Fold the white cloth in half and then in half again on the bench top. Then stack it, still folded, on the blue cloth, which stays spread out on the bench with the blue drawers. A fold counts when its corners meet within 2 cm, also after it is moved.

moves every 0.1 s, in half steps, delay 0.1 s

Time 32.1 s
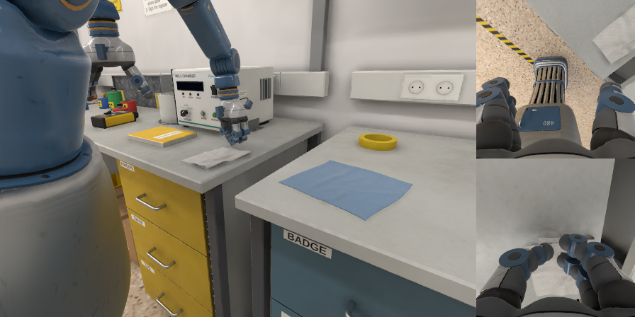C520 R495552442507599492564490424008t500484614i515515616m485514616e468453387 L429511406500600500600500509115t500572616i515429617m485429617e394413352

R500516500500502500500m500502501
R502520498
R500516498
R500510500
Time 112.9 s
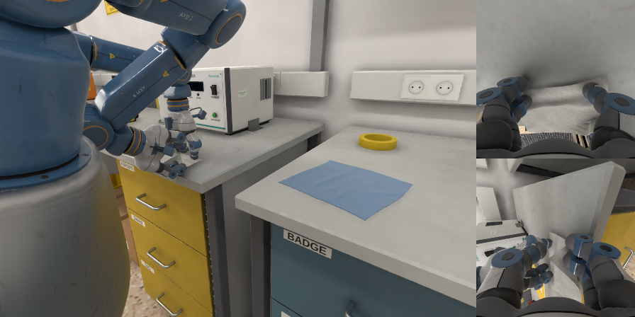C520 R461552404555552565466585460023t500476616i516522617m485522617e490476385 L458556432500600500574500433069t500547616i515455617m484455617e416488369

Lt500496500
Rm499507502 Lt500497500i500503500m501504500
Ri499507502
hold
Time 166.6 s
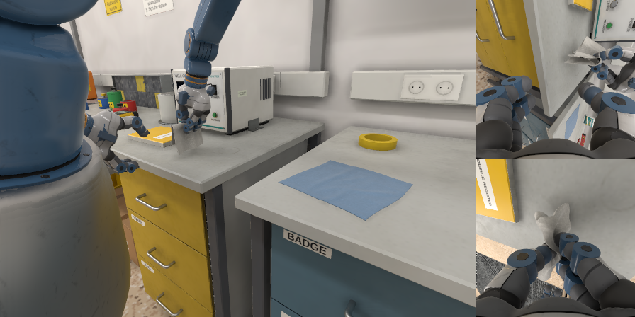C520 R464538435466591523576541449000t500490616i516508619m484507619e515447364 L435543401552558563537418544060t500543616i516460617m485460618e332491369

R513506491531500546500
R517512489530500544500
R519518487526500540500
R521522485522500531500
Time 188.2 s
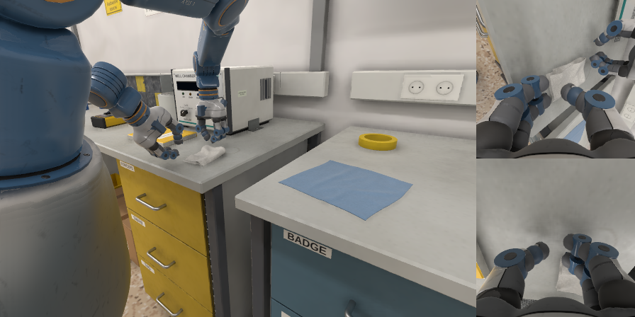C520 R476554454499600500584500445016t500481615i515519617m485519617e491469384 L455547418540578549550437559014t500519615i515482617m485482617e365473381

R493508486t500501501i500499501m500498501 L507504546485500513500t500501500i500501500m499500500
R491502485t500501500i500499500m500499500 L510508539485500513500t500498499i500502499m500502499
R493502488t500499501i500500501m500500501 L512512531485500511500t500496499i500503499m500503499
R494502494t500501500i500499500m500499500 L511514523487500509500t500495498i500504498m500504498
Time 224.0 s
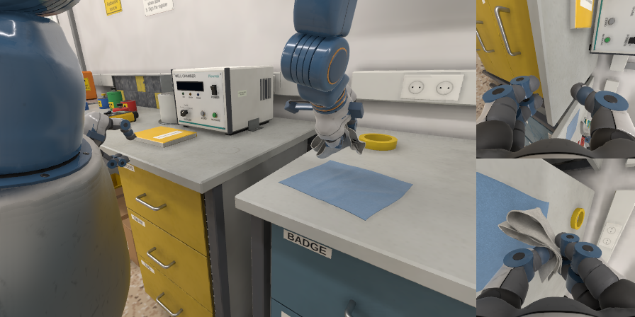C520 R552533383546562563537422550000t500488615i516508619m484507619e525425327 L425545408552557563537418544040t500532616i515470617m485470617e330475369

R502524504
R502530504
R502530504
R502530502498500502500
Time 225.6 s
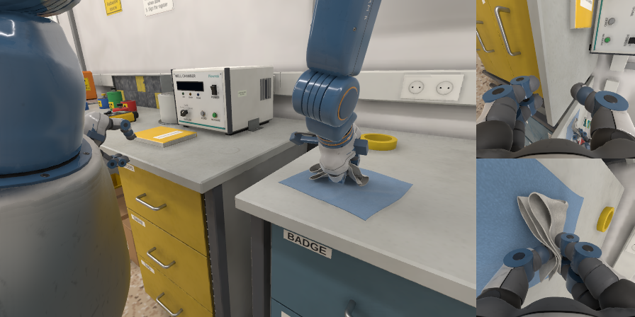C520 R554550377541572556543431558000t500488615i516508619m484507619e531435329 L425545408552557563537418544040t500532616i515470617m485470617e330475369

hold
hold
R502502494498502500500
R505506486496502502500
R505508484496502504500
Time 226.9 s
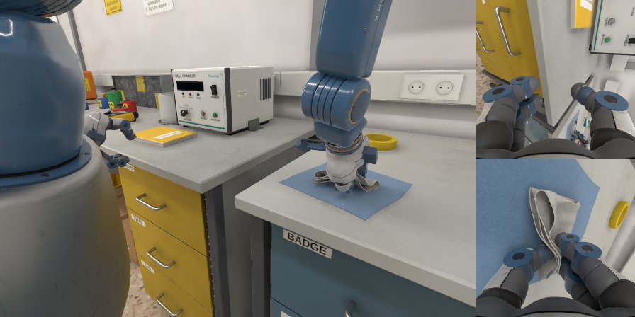C520 R555552372539576551546435561000t500487615i516509619m484508619e532435328 L425545408552557563537418544040t500532616i515470617m485470617e330475369

R504496504t500489501i500509497m500515499
R504496504i500511499m500514500
R502494504m500508499
R502494504m500504499
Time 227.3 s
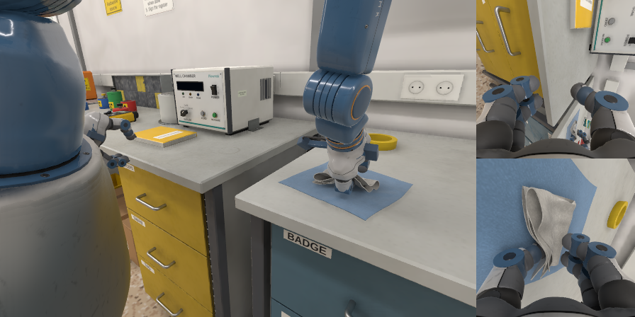C520 R556552373539576551546436561021t500477616i516520617m485521618e531434329 L425545408552557563537418544040t500532616i515470617m485470617e330475369

R502496504
Rm500501500
R502498500
hold
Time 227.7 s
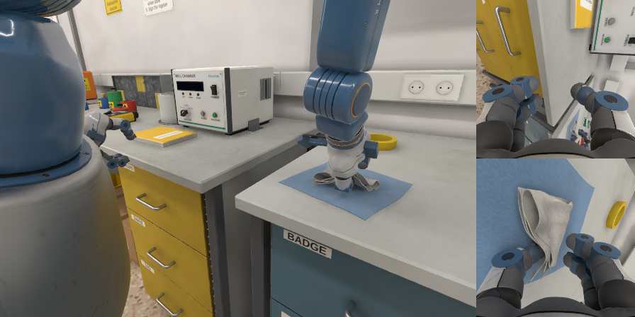C520 R556551373539576551546436561024t500476616i516523618m485522617e531434329 L425545408552557563537418544040t500532616i515470617m485470617e330475369

hold
hold
R500500496496500504500t500498500i500502500m500502501
R500502492494500508500t500495500i500505500m500505501
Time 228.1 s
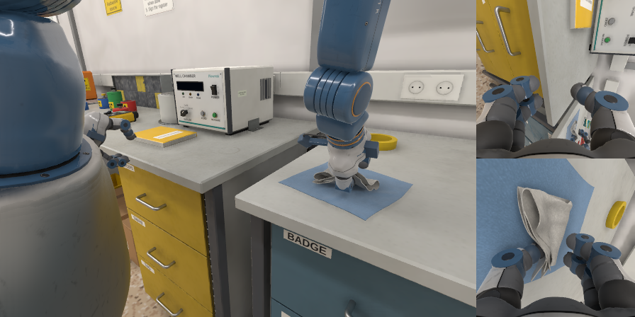C520 R556551373538577550546437562025t500476616i516523618m485522617e531434329 L425545408552557563537418544040t500532616i515470617m485470617e330475369

R501502490492500508500m500505500
R501502488492500508500
R499502486492500508500
R497502484492500506500
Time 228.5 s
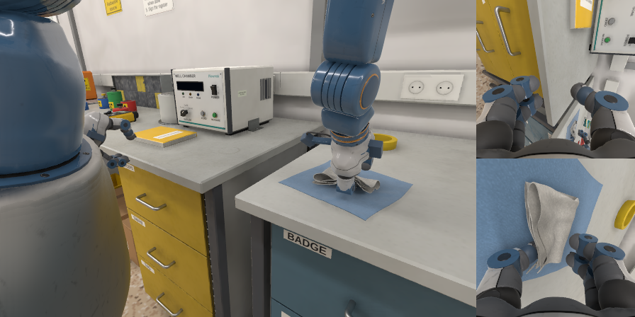C520 R556552371533583546550444566033t500471616i516527618m485527617e530432328 L425545408552557563537418544040t500532616i515470617m485470617e330475369

R497502482494500504500
R493502480496500504500
R491502477496500504500
R491500479
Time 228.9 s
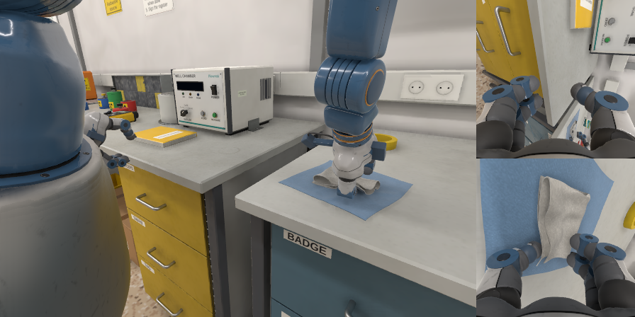C520 R555552366531585542551448568034t500471616i516528618m485527617e529431327 L425545408552557563537418544040t500532616i515470617m485470617e330475369

R489498481496500502500
R489496481496500504500
R489494483496500504500
R491490487
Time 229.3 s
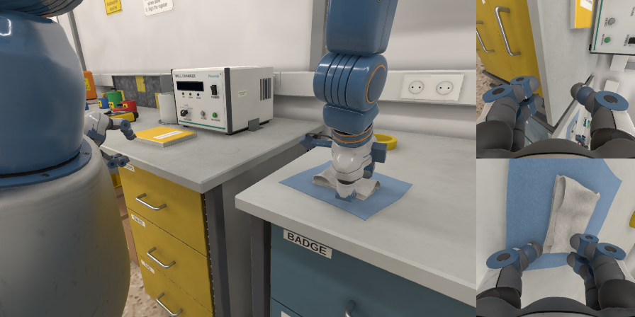C520 R553551362529587540552451569034t500471616i516528618m485527617e529429325 L425545408552557563537418544040t500532616i515470617m485470617e330475369

R496492494498500502500
hold
R500500500
hold
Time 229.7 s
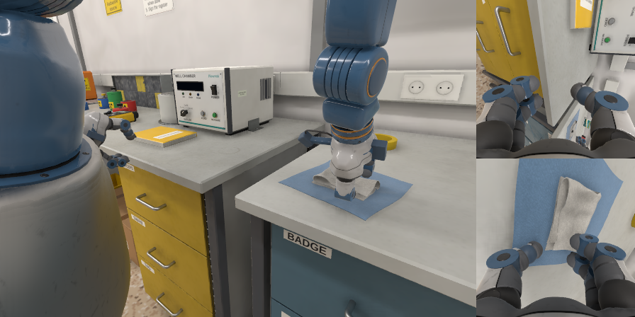C520 R552550362529588539553452570034t500471616i516528618m485527617e528427325 L425545408552557563537418544040t500532616i515470617m485470617e330475369

R500498500500502500500t500502500i500498500m500498500
R502492502496504502500t500503499i500497499
R506484506494508506500t500502500
R507482516492510508500t500503499i500497499m500498499
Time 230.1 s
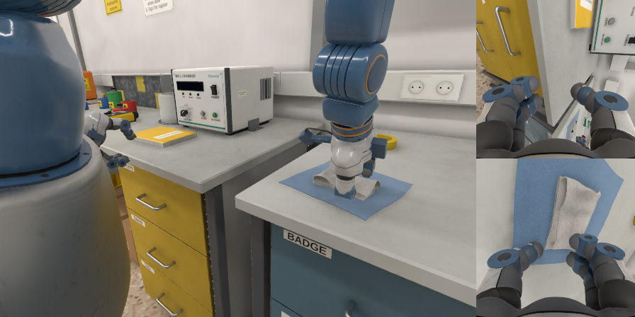C520 R553549362528589536556455569031t500473616i516526617m485526617e526426326 L425545408552557563537418544040t500532616i515470617m485470617e330475369

R509484525492510508500t500501500i500499500m500499500
R512492533492508508500
R514500537492508508500t500499500
R512504537492510508500
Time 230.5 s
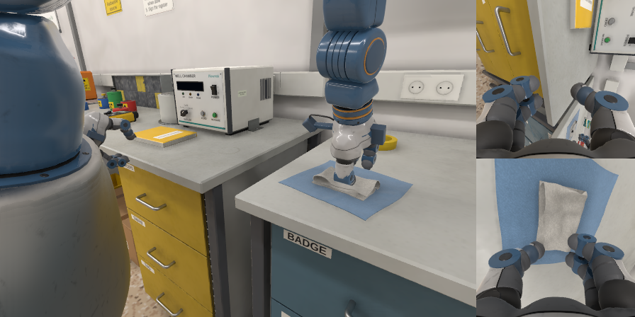C520 R555547369525593528563463568029t500474616i516525617m485525617e523424334 L425545408552557563537418544040t500532616i515470617m485470617e330475369

R512506535492510508500
R510510529492510508500
R511514523492508506500
R509514515494506506500
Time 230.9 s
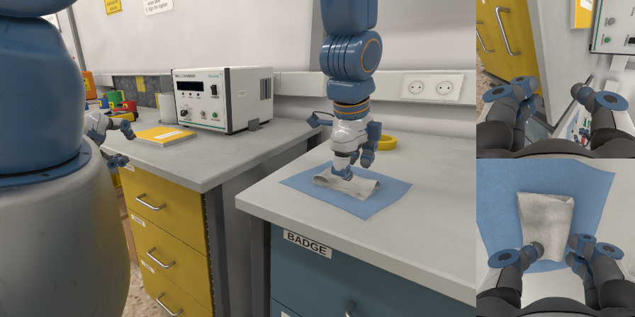C520 R558549376521596520570470565030t500473616i516525617m485525617e520428343 L425545408552557563537418544040t500532616i515470617m485470617e330475369

R508514508496504504500
R504514502496504504500
R500514500496502506500
R500508500496500504500
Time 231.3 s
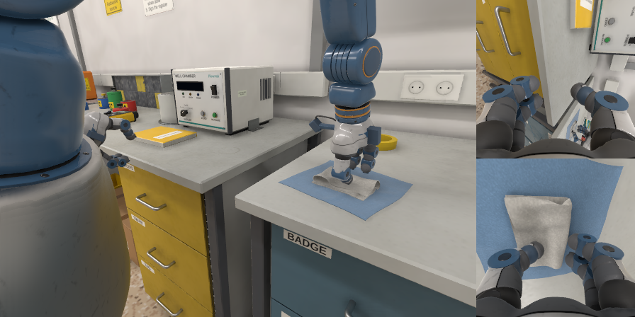C520 R559553377518597516572476564030t500473616i516525617m485525617e521431346 L425545408552557563537418544040t500532616i515470617m485470617e330475369

hold
hold
hold
R500502498498498504500
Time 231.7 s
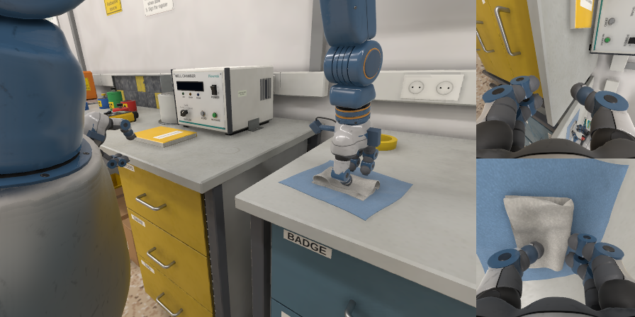C520 R559553377518597515572477565030t500473616i516525617m485525617e520431347 L425545408552557563537418544040t500532616i515470617m485470617e330475369

R498504496496498508500
R498504496493500510500
R496504498493500510500
R496504496491500510500
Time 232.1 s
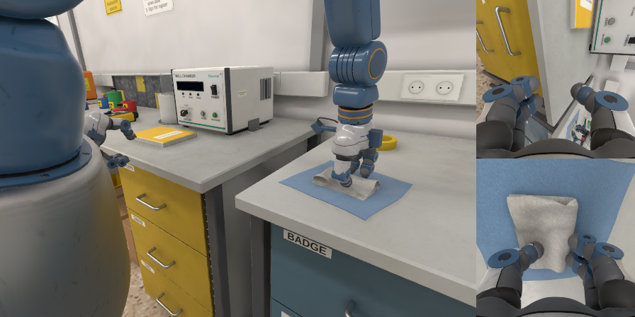C520 R558554376511599511573484566030t500473616i516525617m485525617e521433347 L425545408552557563537418544040t500532616i515470617m485470617e330475369

R496504496491500510500
R494504496491500510500
R494502496491500510500
R494502496491500510500
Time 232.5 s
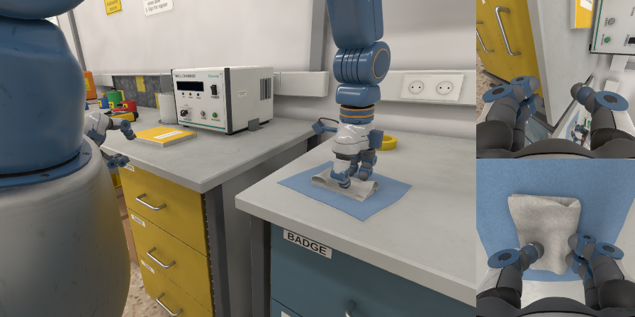C520 R557555375504600504574494567029t500473615i516525617m485525617e521435349 L425545408552557563537418544040t500532616i515470617m485470617e330475369

R496502496494500508500t500500501m500501500
R498502496496500504500
R500502498498500502500e496504508
hold
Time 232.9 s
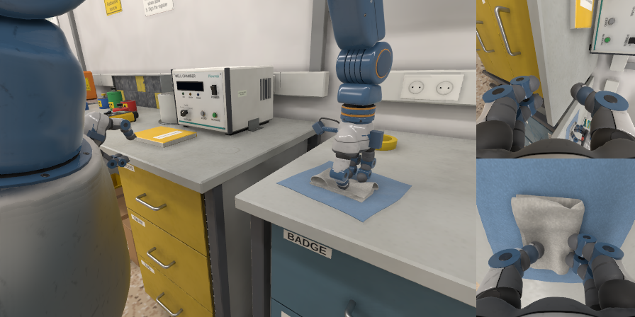C520 R557555375500600501574499567029t500473616i516525617m485525617e521436350 L425545408552557563537418544040t500532616i515470617m485470617e330475369

hold
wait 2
R500502500t500497500i500503500m500502500
R502502500t500495500i500504500m500503500
R504502502498500502500
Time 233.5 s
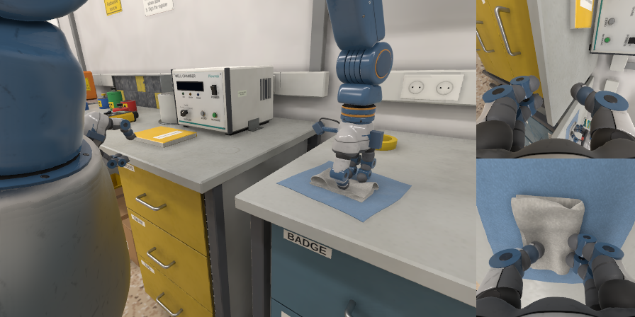C520 R557555375500600501574499567031t500473616i516526617m485526617e521436350 L425545408552557563537418544040t500532616i515470617m485470617e330475369

R504502502t500495500
R504502504t500496500i499503500
Ri500501500
hold
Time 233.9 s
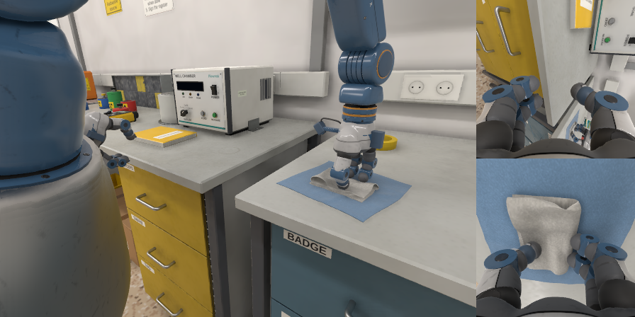C520 R557555376499600500574501567037t500469616i515529617m485528617e521437351 L425545408552557563537418544040t500532616i515470617m485470617e330475369

hold
R500498498504500494500t500501500i500499500m500499500
R500496498509500488500t500501500m500499500
R500492498513500485500t500500501i500501500m500501500
R500488498515500485500i500502500m500503500
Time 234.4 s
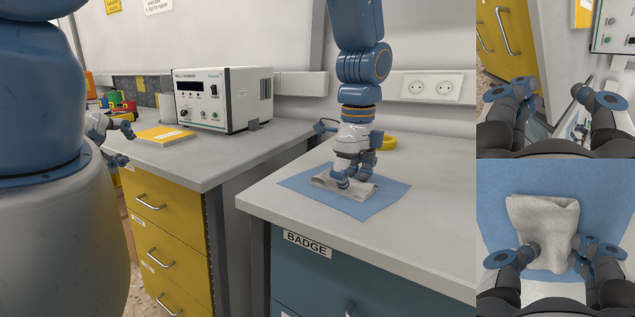C520 R557555376505600504574494567036t500469615i515528617m485528617e520434349 L425545408552557563537418544040t500532616i515470617m485470617e330475369

R500484498513500487500t500499500
R498482498509500490500t500499500
R500480500
R502480500
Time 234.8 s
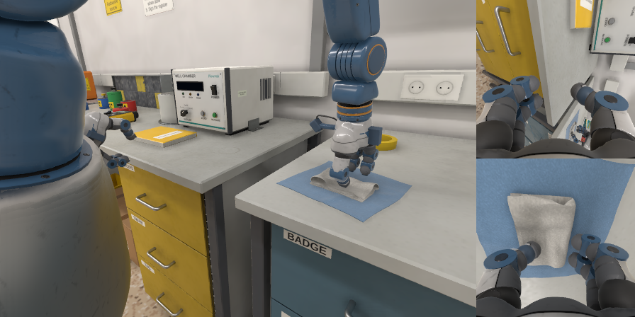C520 R557551375513598512573482566039t500468616i515530617m485530617e519430346 L425545408552557563537418544040t500532616i515470617m485470617e330475369

R512482499498500504500
R522484499496500506500
R530488500494500506500
R532494500
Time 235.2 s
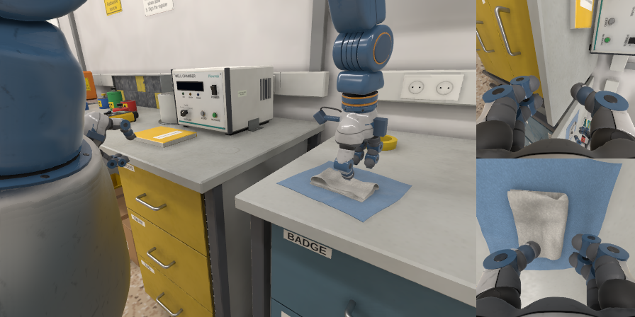C520 R560547375511599510573485566040t500468616i515530617m485531617e520430346 L425545408552557563537418544040t500532616i515470617m485470617e330475369

R526498499
R516500499
hold
R502498500
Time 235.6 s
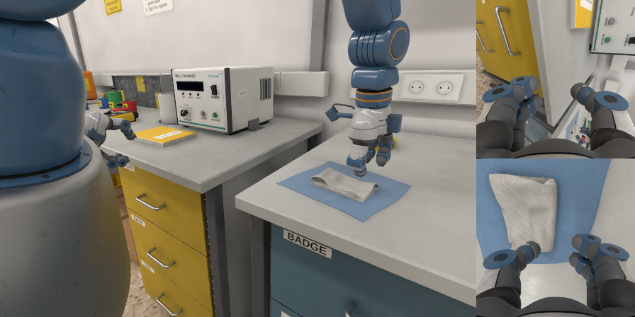C520 R565547375510599508573487567040t500468616i515530617m485531617e521431345 L425545408552557563537418544040t500532616i515470617m485470617e330475369

hold
hold
R497500490498516504500t500503500i500498500m500498500
R491502481498530508500t500505500i500496500m500496500
R485502477498534508500t500505500
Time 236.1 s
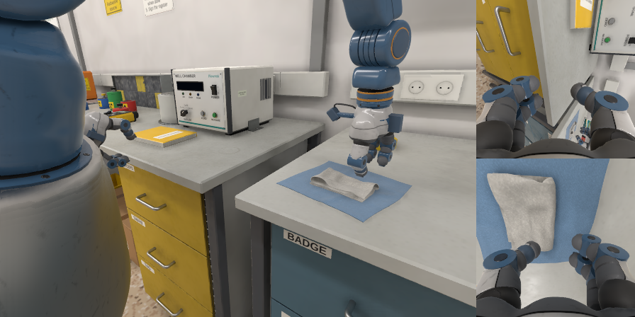C520 R565547374509599507579489561039t500469616i515530617m485530617e521431346 L425545408552557563537418544040t500532616i515470617m485470617e330475369

R484502473498534508500t500505500i500496500m500496500
R482502467498536508500t500504500i500495500m500496500
R480504463498536508500t500501500i499500500m500499500
R480506465498534508500t500503499i500498500m500498500
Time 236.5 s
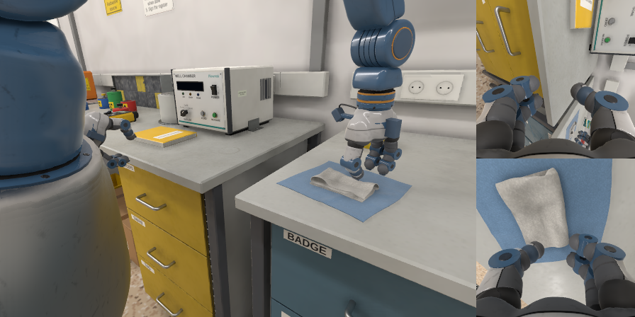C520 R561548368504600503592495538029t500474616i515525617m485526617e520430346 L425545408552557563537418544040t500532616i515470617m485470617e330475369

R482508469498534508500t500501500i500498500
R487514477496534508500t500502500i500499500
R495520486496534508500t500504498i500496499m500497499
R498522494498526506500t500500501i500499500m500498500
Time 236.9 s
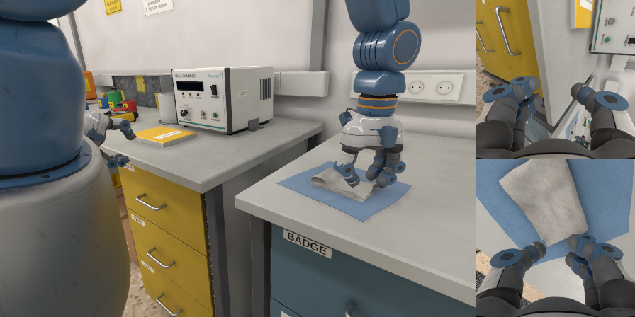C520 R558550362499600500599501512026t500476616i515524617m485525617e520431346 L425545408552557563537418544040t500532616i515470617m485470617e330475369

R500518498500516504500t500499500
R500508498500508502500
hold
hold
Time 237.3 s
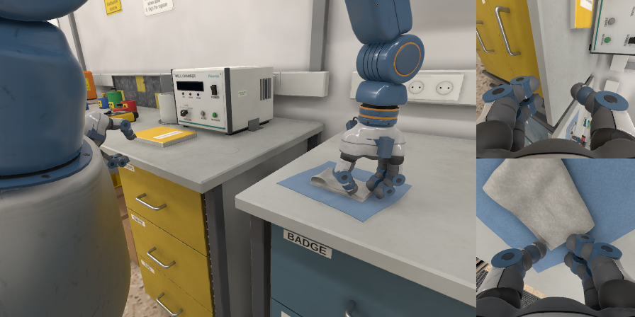C520 R558553361496600500600504501025t500476616i515523617m485523617e521433347 L425545408552557563537418544040t500532616i515470617m485470617e330475369

R500500500
hold
R498504502
R498506504
R500508502
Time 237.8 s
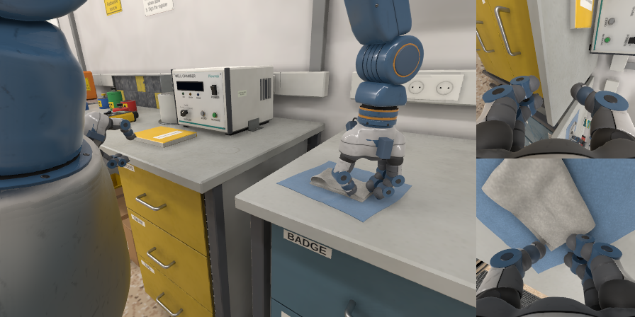C520 R558554362496600500600504501025t500475616i515523617m485523617e521434348 L425545408552557563537418544040t500532616i515470617m485470617e330475369

R500508500
R500506500500500498500
hold
hold
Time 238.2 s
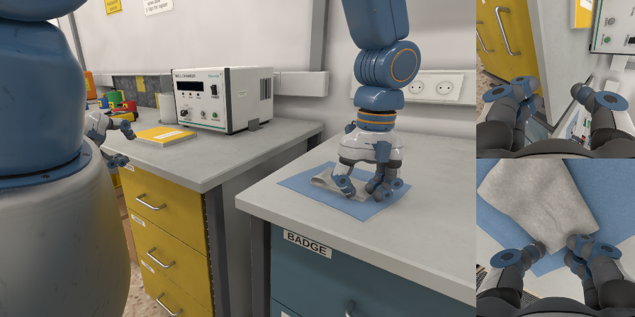C520 R558555362497600500600503501025t500475616i515523617m485523617e522435348 L425545408552557563537418544040t500532616i515470617m485470617e330475369

R500502500
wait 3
R500502498500498502500t500502500i500498500m500498500
R502502498t500501500i500499500m500499500
R504502498500500502500t500504498i500497499m500497499
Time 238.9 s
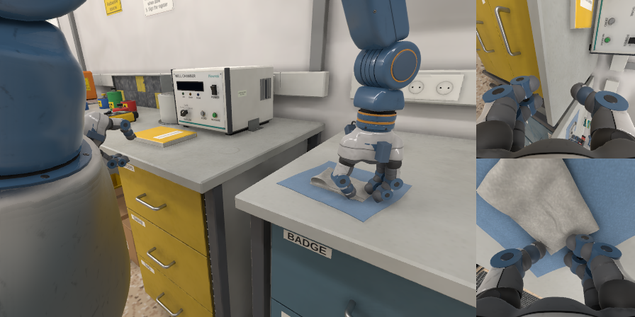C520 R558556362497600500600503502024t500476616i515522617m485522617e522435348 L425545408552557563537418544040t500532616i515470617m485470617e330475369

R504502500t500507497i500495498m500494498
R504502500t500507497
hold
Ri500497499
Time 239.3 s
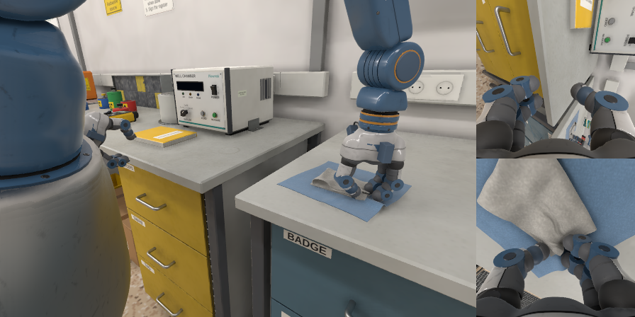C520 R559556362496600500600504502013t500482613i515518615m485518616e523436348 L425545408552557563537418544040t500532616i515470617m485470617e330475369

Rt500502499m500498499
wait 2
Rt500501500
Rm500499500
R500498500500500502500
